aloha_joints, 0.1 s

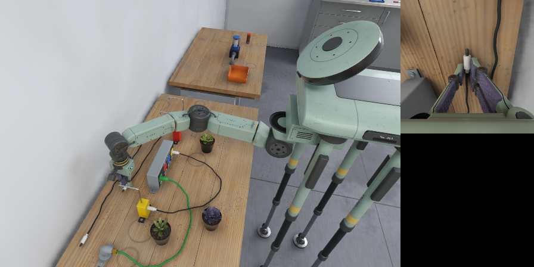R joints 7 96 -89 57 -85 94 -32, 842 244 18, 0 0 -100, 99 -14 0, 12. Torso joints 618. Base. Camera 395 866 975, 15 -72 -68, -97 -22 2
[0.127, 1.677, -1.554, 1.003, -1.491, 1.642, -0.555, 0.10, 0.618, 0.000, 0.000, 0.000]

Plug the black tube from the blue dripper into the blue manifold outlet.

[0.131, 1.688, -1.549, 1.009, -1.485, 1.652, -0.548, 0.00, 0.619, 0.000, 0.000, 0.000]
